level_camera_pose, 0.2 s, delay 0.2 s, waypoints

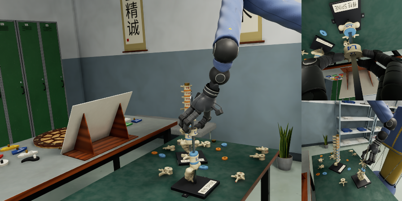R 145 338 1119, -41 87 29, -75 -13 -65, 39, tips 0 -31 159, 15 35 160, -15 27 158. Base. Camera 596, -1 18 98, 100 7 0
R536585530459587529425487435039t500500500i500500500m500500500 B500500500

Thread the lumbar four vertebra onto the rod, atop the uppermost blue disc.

R536595530459587527426486434024t500504498i500494498m500501500
